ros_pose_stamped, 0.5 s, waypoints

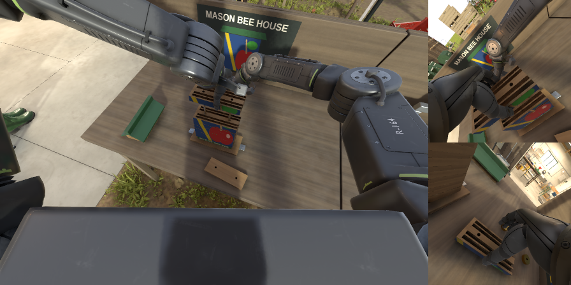R 607 -48 54, 0 -1 -100, 28 96 -1, 74, tips 13 -4 105, 17 83 105, 3 82 105, -11 82 102, -23 80 90. L 437 -16 239, 0 0 -100, -93 37 0, 52, tips 13 -6 104, 18 -71 106, 4 -71 105, -10 -71 102, -22 -70 92. Base. Camera 120 0 567, 47 1 -88, 1 -100 0
right_pose: {position: {x: 0.6069, y: -0.0481, z: 0.0543}, orientation: {x: -0.139, y: -0.990, z: 0.004, w: 0.002}}
right_gripper: {position: 0.0737}
right_thumb: {thumb_x: 0.0131, thumb_y: -0.0041, thumb_z: 0.1048}
right_index: {index_x: 0.0175, index_y: 0.0826, index_z: 0.1053}
right_middle: {middle_x: 0.0034, middle_y: 0.0818, middle_z: 0.1054}
right_ring: {ring_x: -0.0105, ring_y: 0.0825, ring_z: 0.1022}
right_little: {little_x: -0.0228, little_y: 0.0803, little_z: 0.0896}
left_pose: {position: {x: 0.4369, y: -0.0163, z: 0.2394}, orientation: {x: -0.563, y: 0.827, z: 0.002, w: 0.001}}
left_gripper: {position: 0.0522}
left_thumb: {thumb_x: 0.0126, thumb_y: -0.0060, thumb_z: 0.1043}
left_index: {index_x: 0.0181, index_y: -0.0708, index_z: 0.1056}
left_middle: {middle_x: 0.0037, middle_y: -0.0710, middle_z: 0.1051}
left_ring: {ring_x: -0.0101, ring_y: -0.0710, ring_z: 0.1023}
left_little: {little_x: -0.0224, little_y: -0.0704, little_z: 0.0915}
base: {forward: 0.0000, left: 0.0000, turn_left: 0.000}

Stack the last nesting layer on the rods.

right_pose: {position: {x: 0.6069, y: -0.0482, z: 0.0542}, orientation: {x: -0.139, y: -0.990, z: 0.004, w: 0.001}}
right_gripper: {position: 0.0743}
right_index: {index_x: 0.0174, index_y: 0.0829, index_z: 0.1053}
right_middle: {middle_x: 0.0034, middle_y: 0.0820, middle_z: 0.1054}
right_ring: {ring_x: -0.0105, ring_y: 0.0826, ring_z: 0.1022}
right_little: {little_x: -0.0230, little_y: 0.0826, little_z: 0.0880}
left_pose: {position: {x: 0.4372, y: -0.0170, z: 0.2314}, orientation: {x: -0.566, y: 0.824, z: 0.002, w: 0.001}}
left_gripper: {position: 0.0378}
left_thumb: {thumb_x: 0.0121, thumb_y: -0.0371, thumb_z: 0.0983}
left_index: {index_x: 0.0176, index_y: -0.0533, index_z: 0.1034}
left_middle: {middle_x: 0.0039, middle_y: -0.0622, middle_z: 0.1034}
left_ring: {ring_x: -0.0102, ring_y: -0.0672, ring_z: 0.1018}
left_little: {little_x: -0.0229, little_y: -0.0685, little_z: 0.0921}
base: {forward: 0.0000, left: 0.0002, turn_left: -0.001}
